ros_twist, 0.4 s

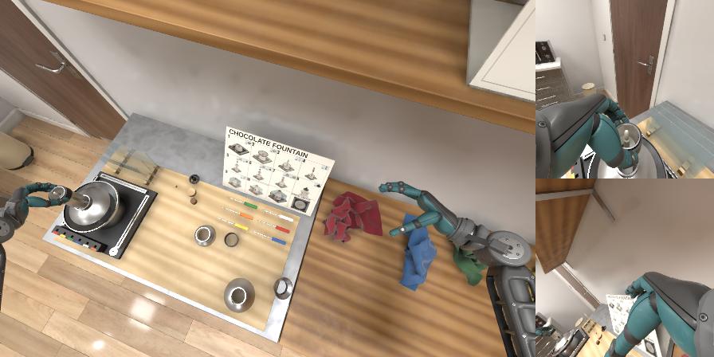R 357 -309 424, -1 94 -34, 100 1 1, 96, tips 15 -12 123, 21 106 124, 4 106 125, -13 107 122. L 444 684 280, 42 -31 -86, -58 -81 1, 50, tips 15 -14 125, 24 -79 125, 6 -79 125, -10 -43 55. Base. Head 0 68. Camera 217 0 985, 37 0 -93, 0 -100 0

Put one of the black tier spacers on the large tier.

right_twist: {linear: {x: 0.000, y: 0.000, z: 0.000}, angular: {x: 0.00, y: 0.00, z: 0.00}}
right_gripper: {position: 0.096}
right_thumb: {thumb_x: 0.000, thumb_y: 0.000, thumb_z: 0.000}
right_index: {index_x: 0.000, index_y: 0.000, index_z: 0.000}
right_middle: {middle_x: 0.000, middle_y: 0.000, middle_z: 0.000}
right_ring: {ring_x: 0.000, ring_y: 0.000, ring_z: 0.000}
left_twist: {linear: {x: 0.000, y: 0.001, z: -0.115}, angular: {x: 0.00, y: 0.00, z: 0.00}}
left_gripper: {position: 0.035}
left_thumb: {thumb_x: 0.000, thumb_y: 0.000, thumb_z: 0.000}
left_index: {index_x: 0.000, index_y: 0.000, index_z: 0.000}
left_middle: {middle_x: 0.000, middle_y: 0.000, middle_z: 0.000}
left_ring: {ring_x: 0.000, ring_y: 0.000, ring_z: 0.000}
cmd_vel: {linear: {x: 0.000, y: 0.000}, angular: {z: 0.000}}
head: {pan: 0.00, tilt: 0.00}
